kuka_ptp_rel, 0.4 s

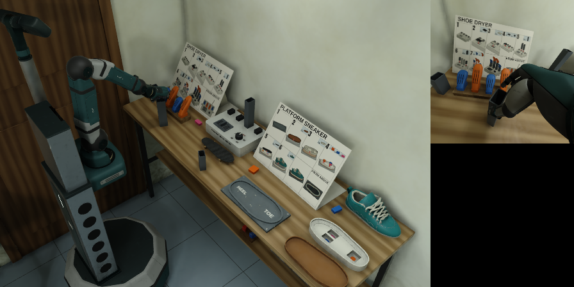R joints -16 -3 139 -3 44, 488 156 171, 16 48 -87, 95 -31 0, 38, tips 15 11 125, 15 83 126, 7 44 74. Torso joints 529. Base. Camera -359 -1395 1370, 46 60 -66, 78 -63 -2

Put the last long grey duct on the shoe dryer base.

PTP_REL {A1 0.22, A2 2.02, A3 2.29, A4 -5.88, A5 3.37}
